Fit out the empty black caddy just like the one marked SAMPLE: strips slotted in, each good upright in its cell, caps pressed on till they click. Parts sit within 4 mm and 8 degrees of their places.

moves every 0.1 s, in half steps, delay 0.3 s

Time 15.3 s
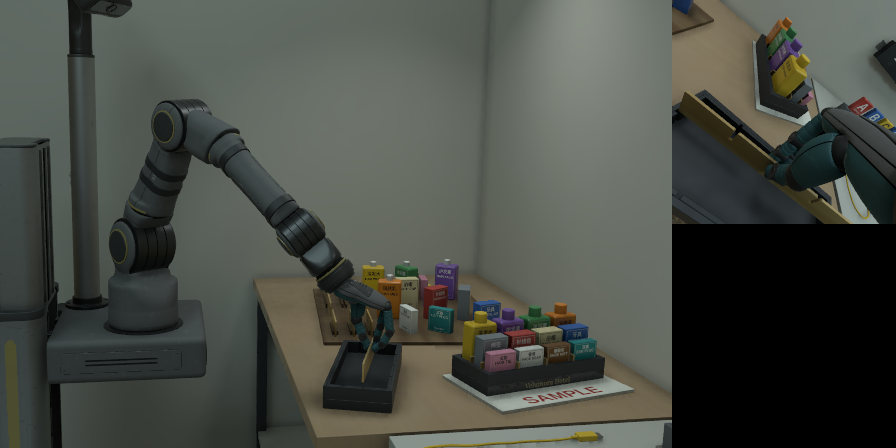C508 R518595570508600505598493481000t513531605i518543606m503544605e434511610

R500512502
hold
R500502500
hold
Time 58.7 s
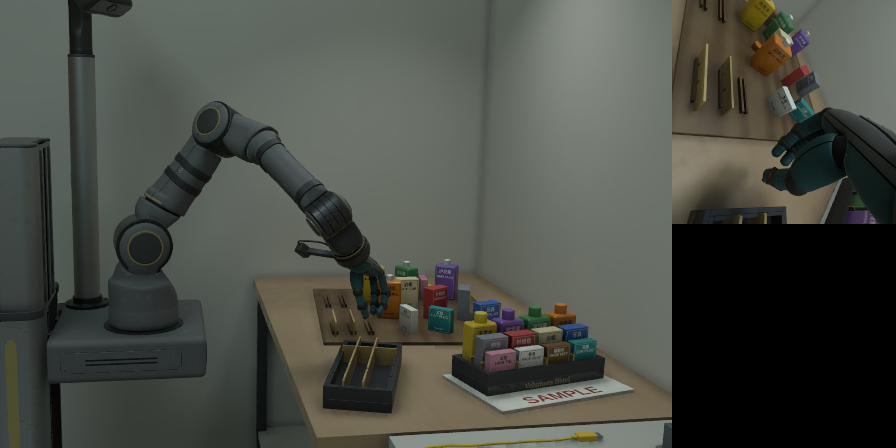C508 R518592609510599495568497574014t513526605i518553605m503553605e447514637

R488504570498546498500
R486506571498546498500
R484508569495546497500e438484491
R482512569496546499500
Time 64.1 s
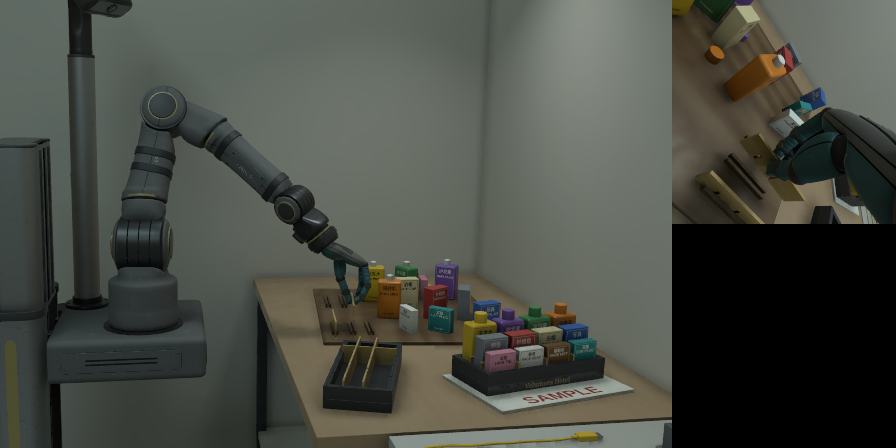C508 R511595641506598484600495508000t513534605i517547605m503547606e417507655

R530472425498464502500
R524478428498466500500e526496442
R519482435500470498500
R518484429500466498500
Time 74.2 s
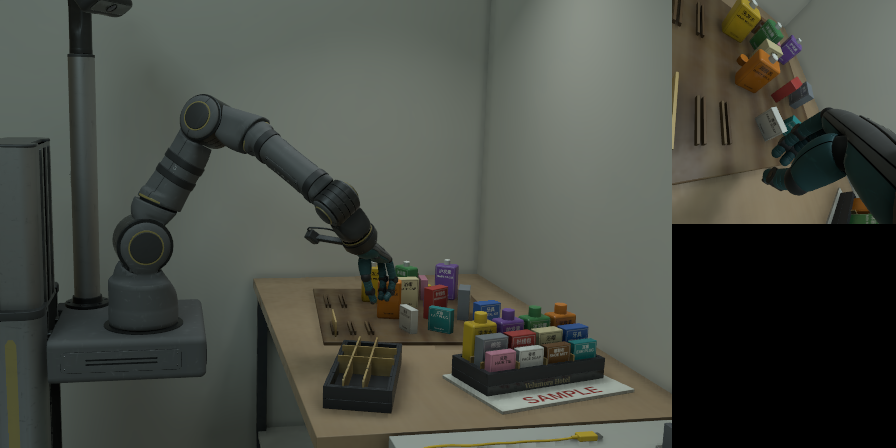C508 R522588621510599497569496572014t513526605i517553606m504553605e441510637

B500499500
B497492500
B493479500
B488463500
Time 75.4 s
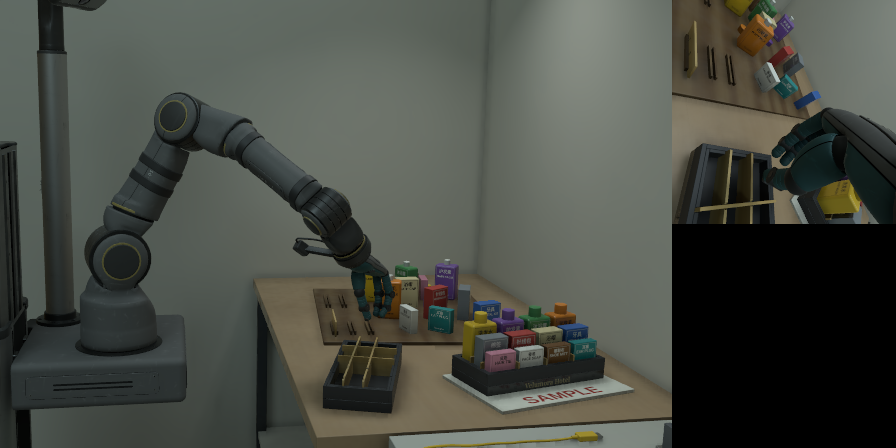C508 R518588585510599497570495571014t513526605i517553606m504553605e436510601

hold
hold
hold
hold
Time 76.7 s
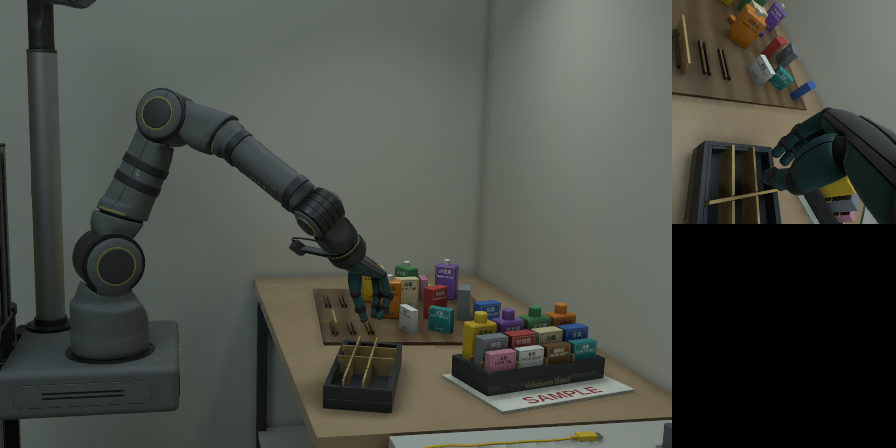C508 R517589594508600497579496561014t513526605i517553606m504553605e428507597

R469508622505540503500
R464512618507540503500
R462514615506540501500
R461518607506540499500
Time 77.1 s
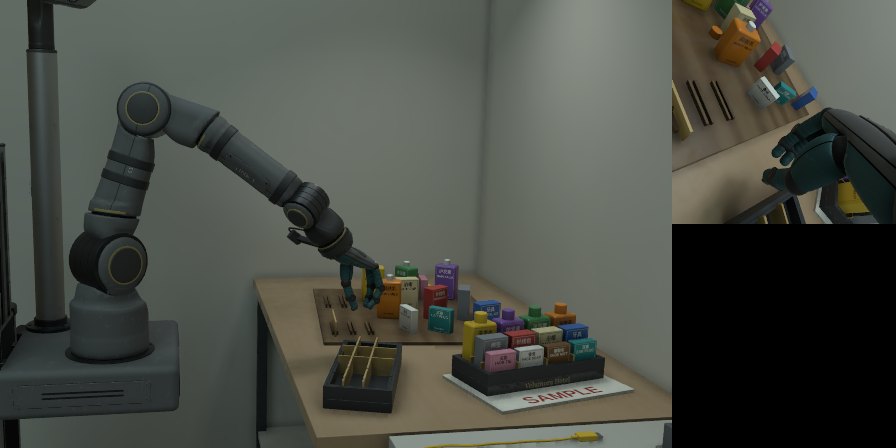C508 R514590612506600497590496544014t513526605i517553606m504553605e421505598

R459520597506538499500
R465526578506532499500
R472532559504524499500
R484528533502514500500
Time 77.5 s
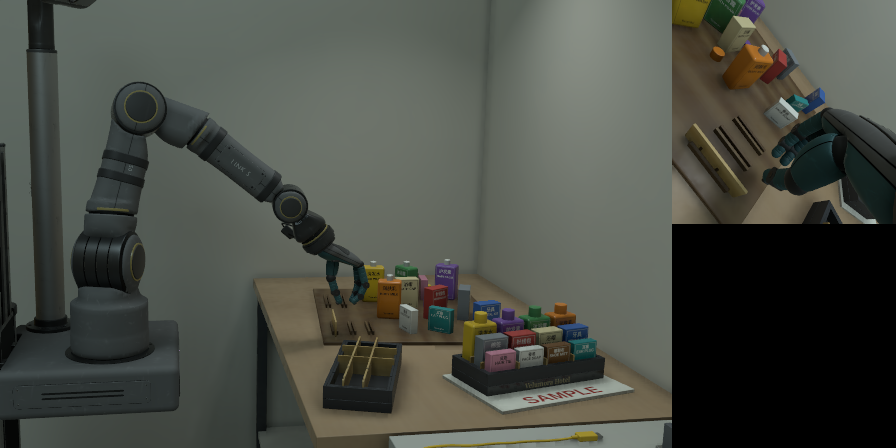C508 R507593631505600499598495521014t513526605i517553606m504553605e416505606

hold
hold
hold
R501508496502502500500
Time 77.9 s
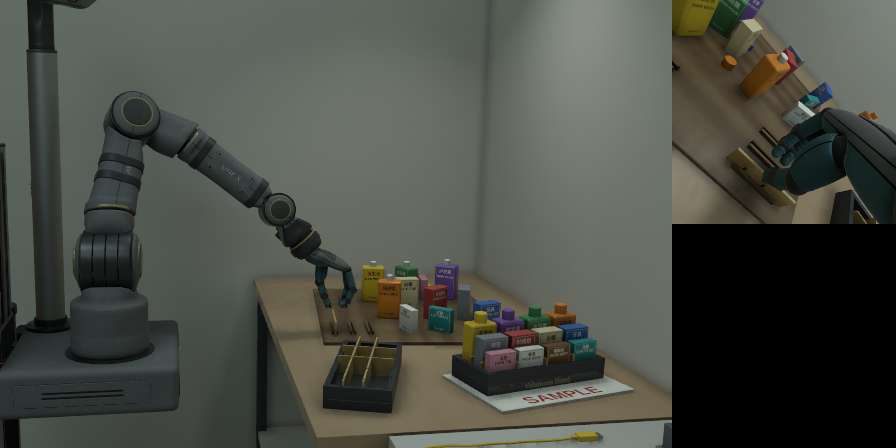C508 R502597641505600500600495508014t513526605i517553606m504553605e409511622

R499518494
R499524494
R499522496
R502520498
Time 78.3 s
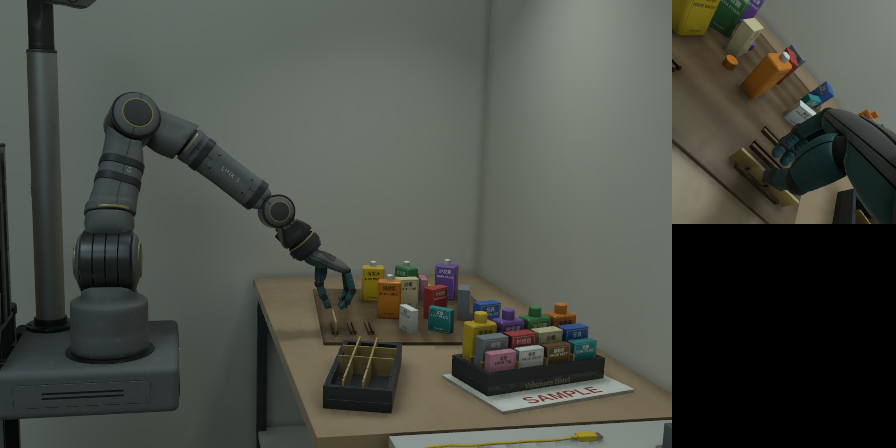C508 R502598641506600500600494507014t513526605i517553606m504553605e409511622

R502518498
hold
hold
hold
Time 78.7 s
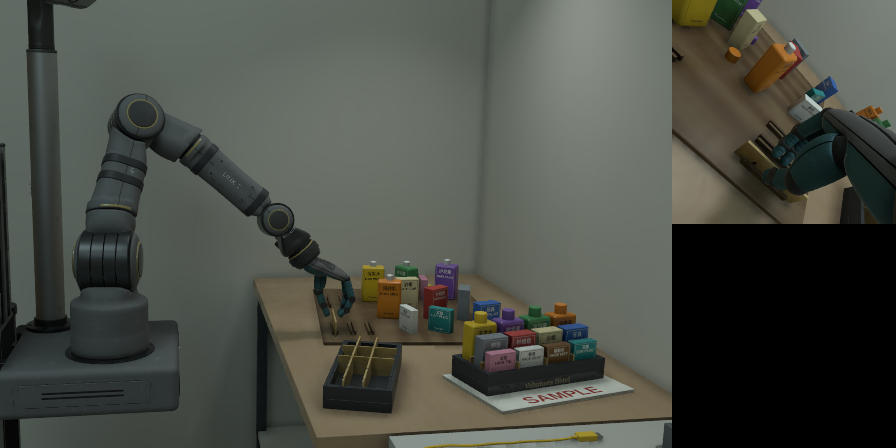C508 R502602640506600501600494507014t513526605i517553606m504553605e411511623

hold
Rt500507500i500494500m500495500
hold
Rt500507500i500493500m500494500
Rt500507500i500493500m500494500
R502498498m500494500
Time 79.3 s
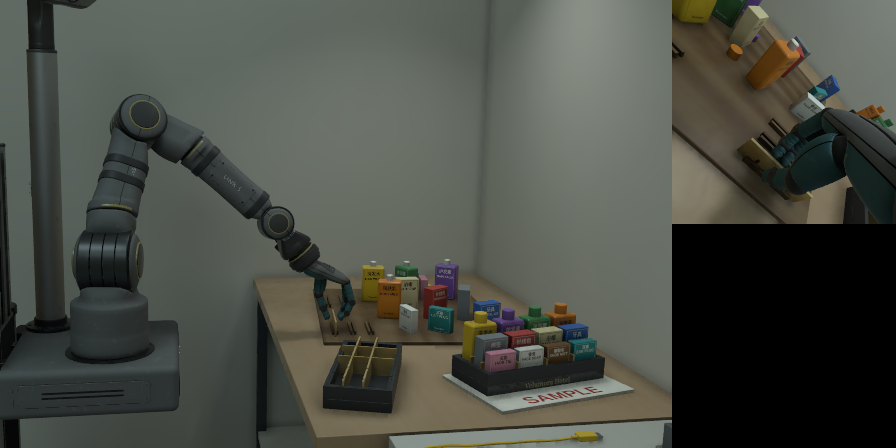C508 R502603640506600501600494507012t513527605i517552606m504552606e412512623

R502492498t500504498m500499499
R500484498t500505498
R500474500
R502466498
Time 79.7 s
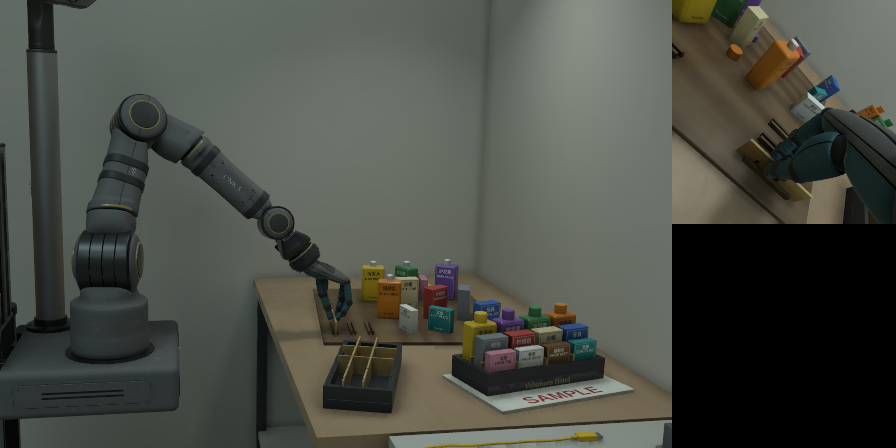C508 R502603640506600501600494507000t513533606i518545606m504545606e412511623

R502460498e479496493
R502464498e481496495
R500476500e488498498
Re496498499
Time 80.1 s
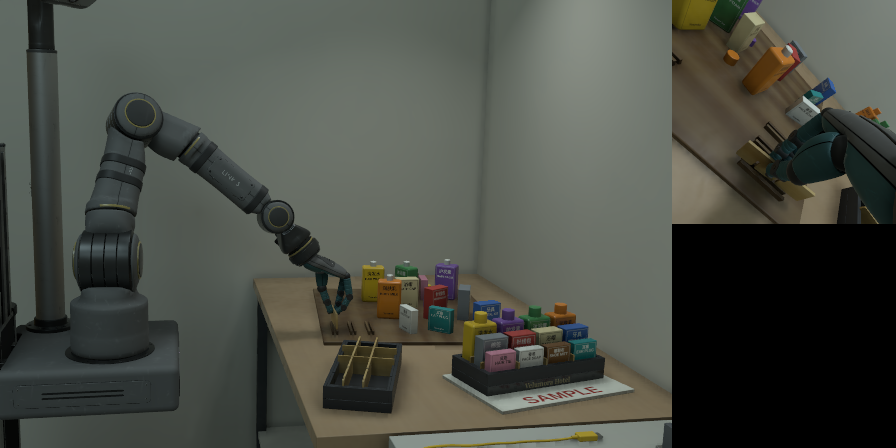C508 R502599640506600501600494507000t513533605i518545606m504547605e409511621

hold
hold
hold
R510480488500494502500
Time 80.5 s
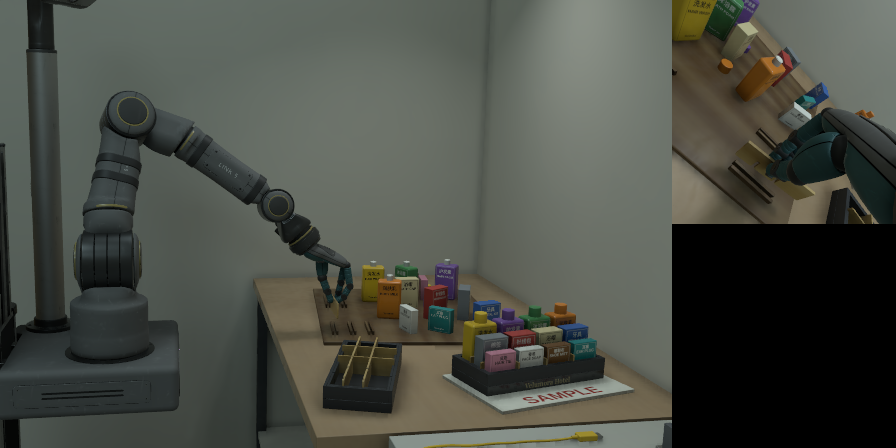C508 R502595640506600501600494507000t513533605i518545606m504547605e407510621

R520462473502486502500
R537454446502472502500
R546460425502464502500e551468390
R550468412502460500500e550480400
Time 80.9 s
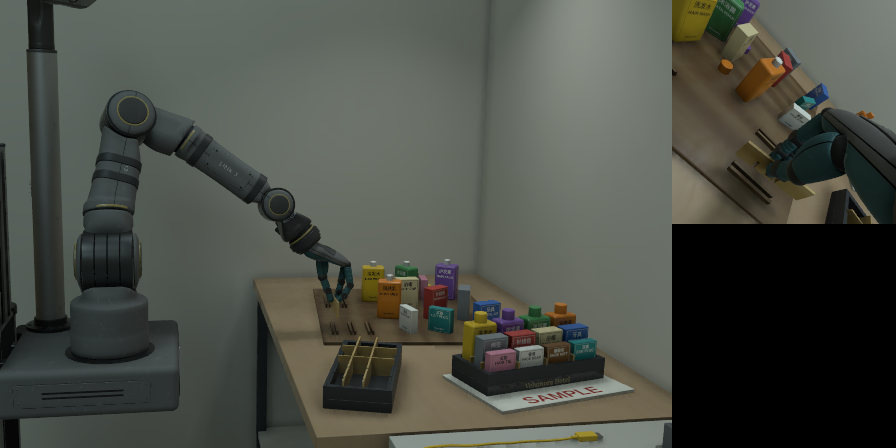C508 R503592639505600501599495510000t513533605i518545606m504547605e409509618

R545472409502462500500
R541478403502462500500
R539484391502458500500
R537488377502454500500
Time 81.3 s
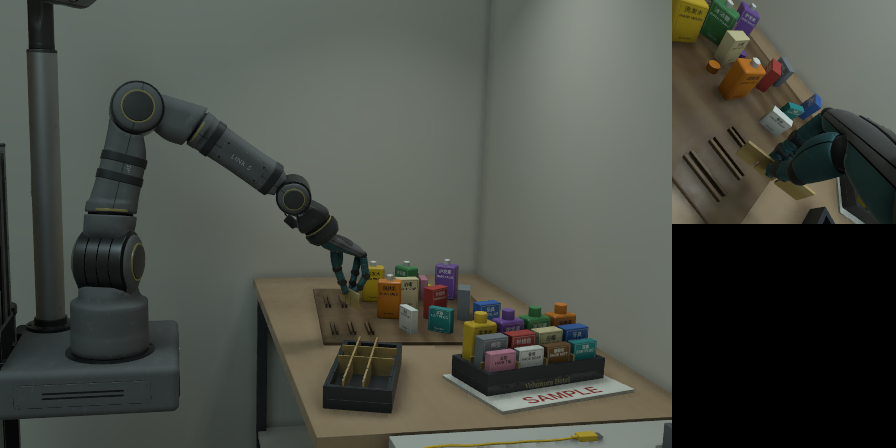C508 R511586626504600503595495530000t513533605i518545606m504547605e417504601

R530490368502450498500t502505498i500497498
R523492365502450498500
R513496367502450500500
R506500370502452502500
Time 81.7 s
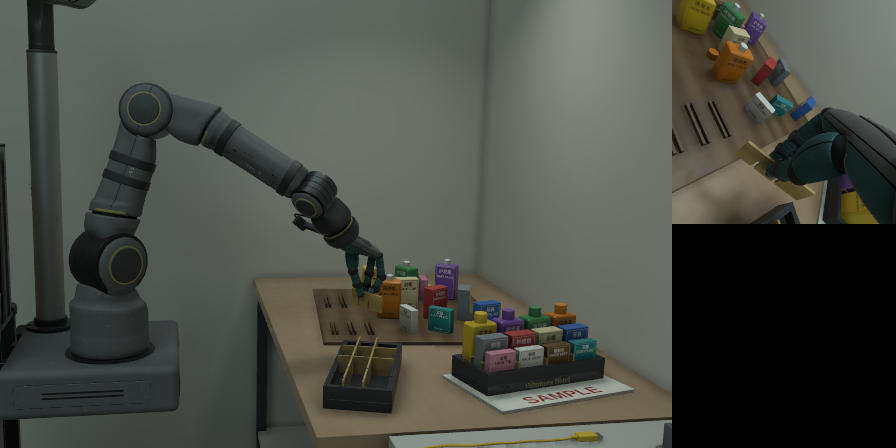C508 R517584607502600505584495554000t513533605i518545606m504547605e425506599

R496504375500452502500
R489506380500452502500e581548462
R484508387500450502500
R479512394502450502500
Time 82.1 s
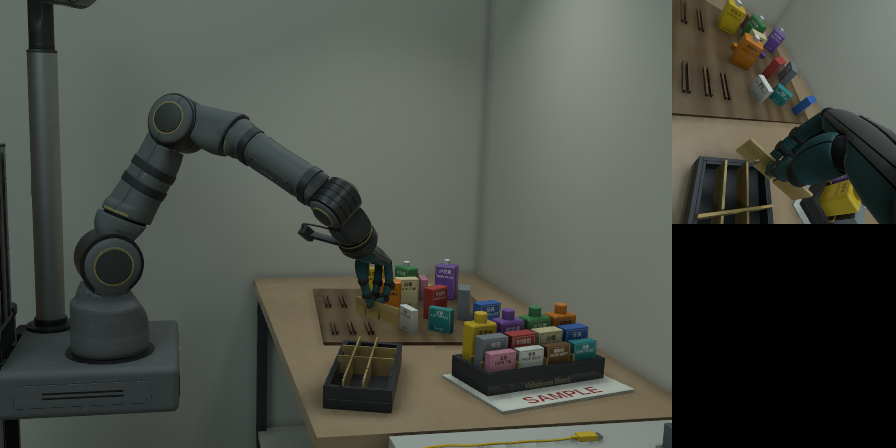C508 R518583585501600507565494576000t513534605i518545606m504547605e439512596

R474518401502452502500
R471526411502454502500
R474536429500462502500
R479538451500472500500
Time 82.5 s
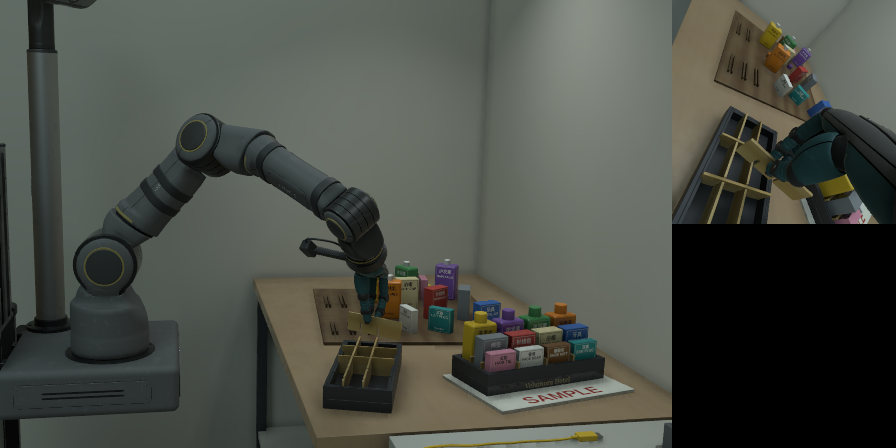C508 R516585568499600507544494590000t513534605i518545606m504547605e449518589

R486526474500484500500
R495512491
hold
hold
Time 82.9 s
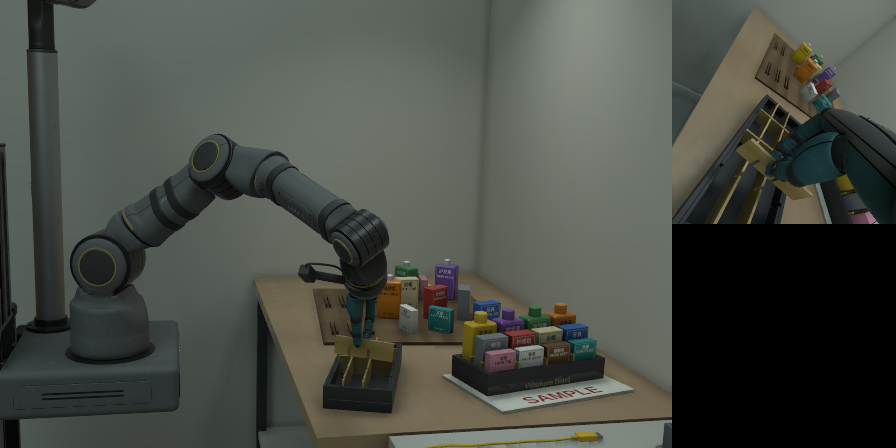C508 R511591556496600507523494597000t513534605i518545606m504547605e456527579

Rt500504499
R500502500498500498500
R500506498497496492500
R498510498496496486500
R498510498498496488500
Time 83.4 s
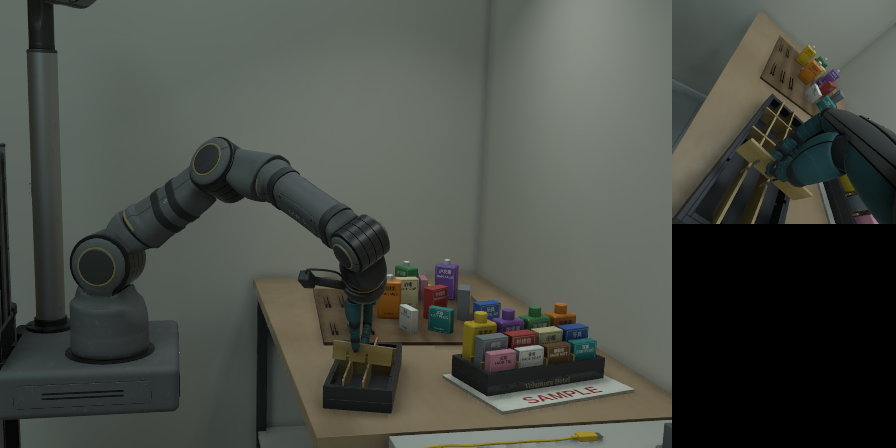C508 R511591556496600507522494597000t513533605i518545605m504547605e456528579

R500508500
R500508500
R500508500
R500506500
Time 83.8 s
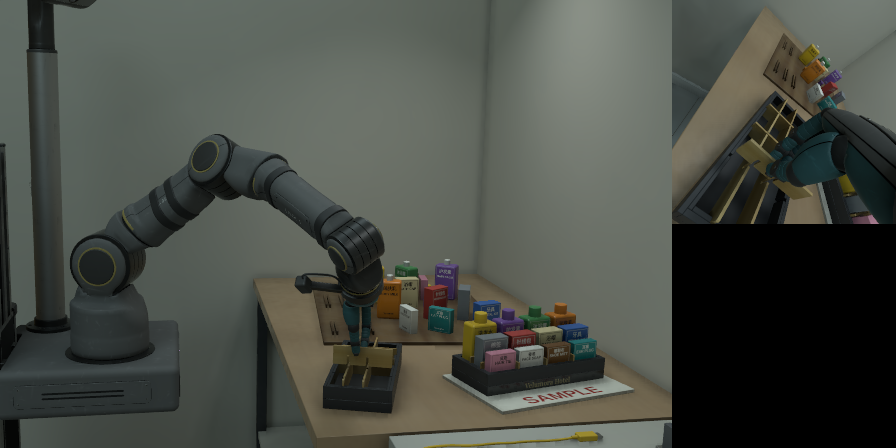C508 R511593556502600506519494598000t513533605i518545605m504547605e455526580

hold
hold
hold
R500504500
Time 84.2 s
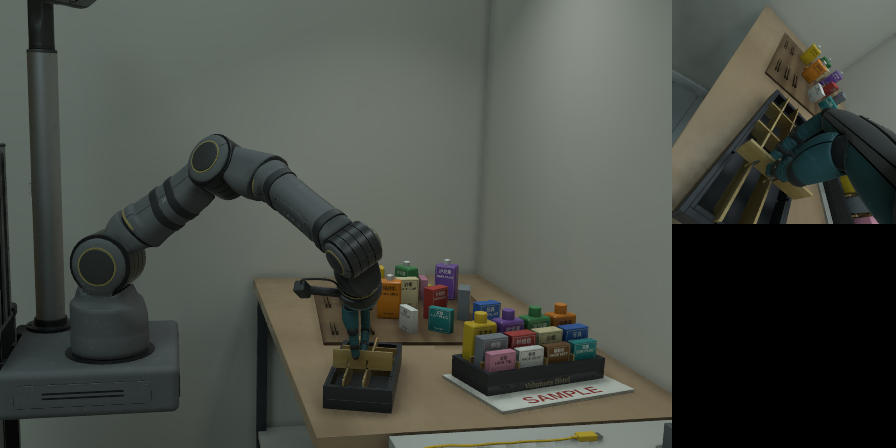C508 R511594556503600506519494598000t513533605i518545605m504547605e455527580

R500508500
R500508500500502500500
R500506500
R500506500
R500506500
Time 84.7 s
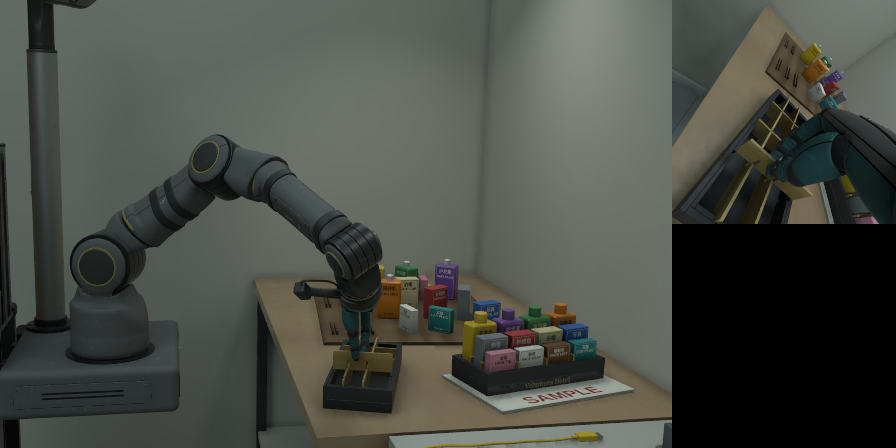C508 R511595556503600506519494598000t513533605i518545605m504547605e455527580

hold
R500502500
hold
hold
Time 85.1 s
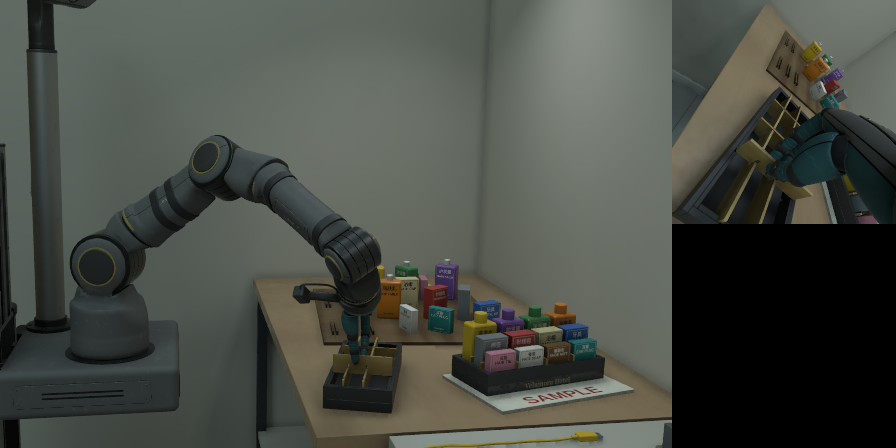C508 R511596556503600506520494598000t513533605i518545605m504547605e456527580

R500502500
R502504502
R502506502
R502508502
R500506500
hold
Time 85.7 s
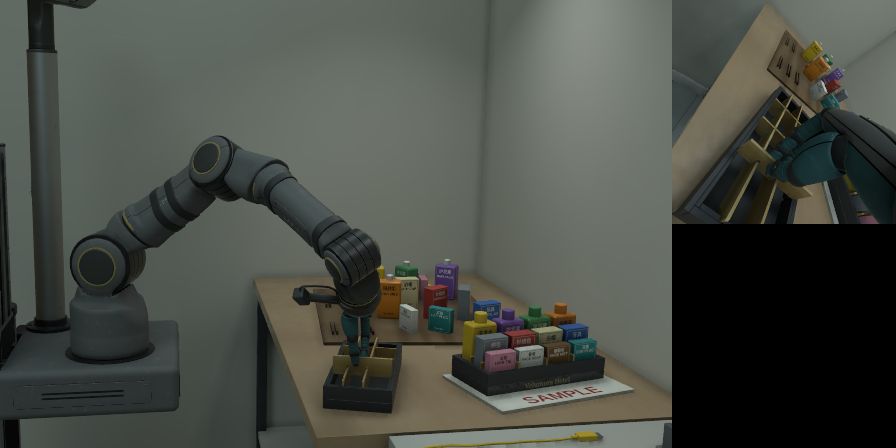C508 R511597556503600506520494598000t513533605i518545605m504547605e456527580

hold
hold
R500506500
R500512500
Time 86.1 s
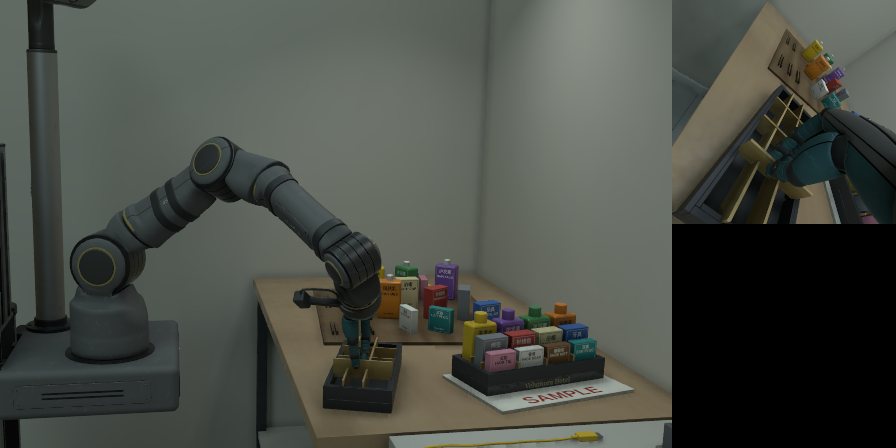C508 R511598556503600506520494598000t513533605i518545605m504547605e456527580

R500512500
hold
hold
hold
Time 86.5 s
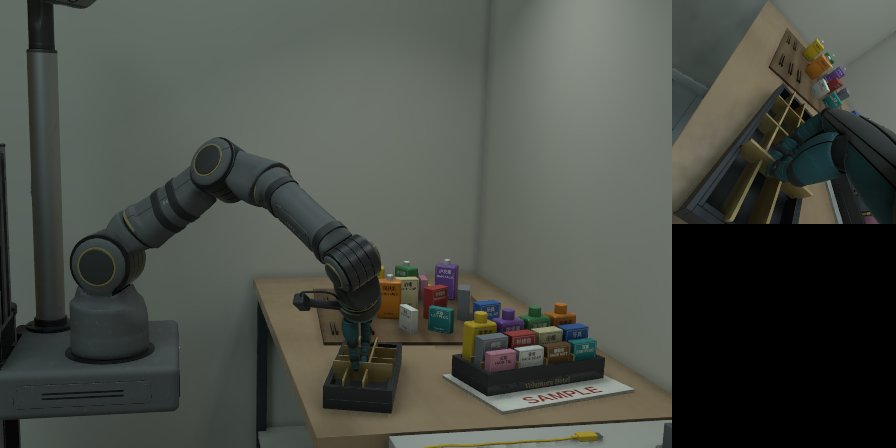C508 R511600556503600506520494598000t513533605i518545605m504547605e456528579

Rt501503499i500498500
Rt500501500i500499500
Rt500499500i500501500m500501500
Rt500499500m500502500
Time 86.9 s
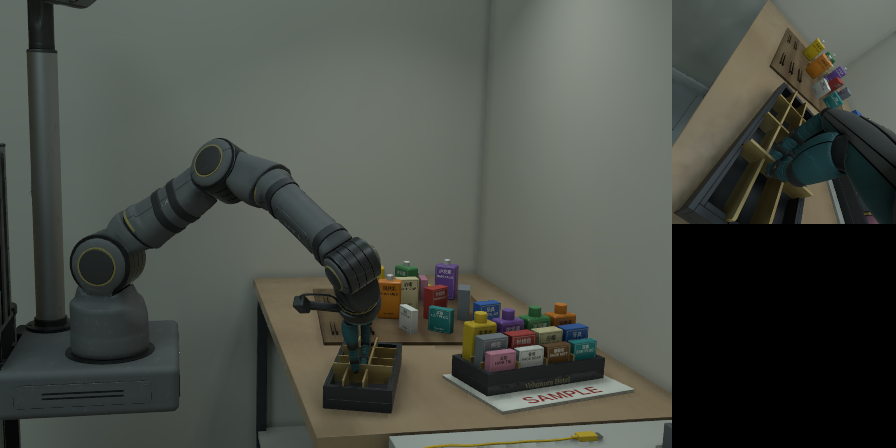C508 R511600556503600506520494598000t513533605i518546606m504547605e456528579

Rt500498500i500502500m500503500
Rt500497500i500503500m500503500
Rt500494500i500506500m500505500
hold
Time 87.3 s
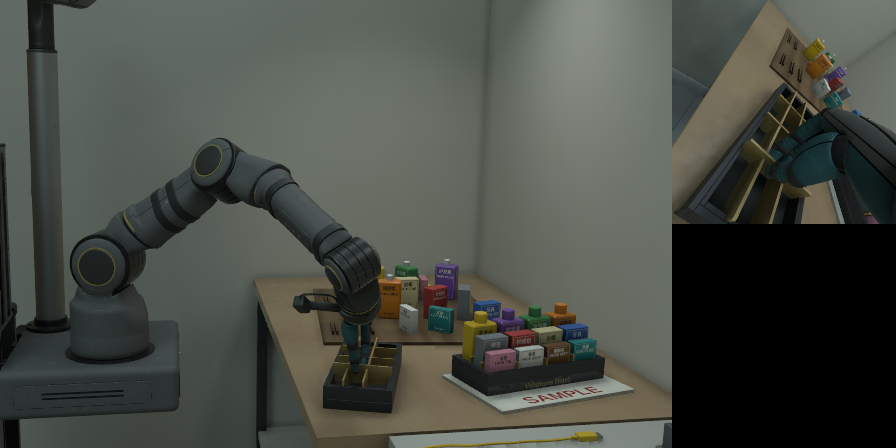C508 R511600556503600506520494598003t513532605i518547606m504548605e456528579

hold
hold
hold
hold
